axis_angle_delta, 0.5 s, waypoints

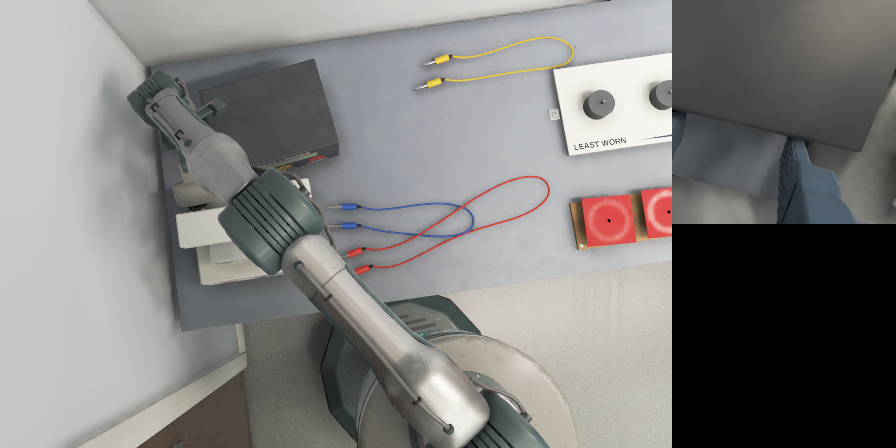R 603 350 1002, -18 -11 -98, -98 -9 19, 75. Base. Camera 270 154 2311, 11 -2 -99, -21 -98 -1

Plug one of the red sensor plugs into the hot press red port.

position: 0.0 -4.8 0.3; rotation: -0.95 -0.17 0.26 1.5
base: 0.0 0.0 -0.1
